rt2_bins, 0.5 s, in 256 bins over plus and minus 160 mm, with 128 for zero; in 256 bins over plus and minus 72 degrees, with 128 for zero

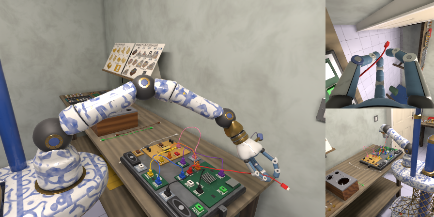R 645 -437 156, 20 -68 -71, -61 -65 45, 11, tips 0 -9 147, 21 12 147, -6 4 146. Base. Camera 17 -637 588, 57 75 -33, 80 -60 2

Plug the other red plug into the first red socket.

0 129 126 129 128 124 128 237 128 128 128 128 128 128 128 128 128 128 128 128
